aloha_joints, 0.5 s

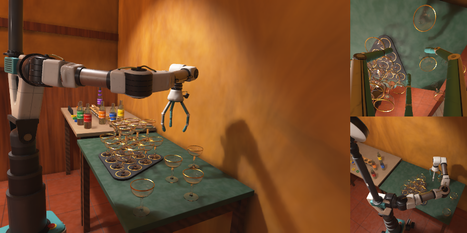R joints 88 64 -76 77 -94 98 -42, 571 -426 228, -1 1 -100, -57 -82 0, 104, tips 0 -58 199, 50 29 199, -50 29 199. Torso joints 321. Base. Camera -309 -1207 534, 74 65 -20, 67 -74 7
[1.530, 1.115, -1.335, 1.344, -1.637, 1.712, -0.741, 0.59, 0.000, -0.058, 0.199, 0.050, 0.029, 0.199, -0.050, 0.029, 0.199, 0.321, 0.000, 0.000, 0.000]

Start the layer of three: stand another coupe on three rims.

[1.516, 0.842, -1.354, 0.708, -1.723, 1.596, -1.240, 0.60, 0.000, -0.058, 0.199, 0.051, 0.029, 0.199, -0.050, 0.030, 0.199, 0.321, 0.000, 0.000, 0.000]
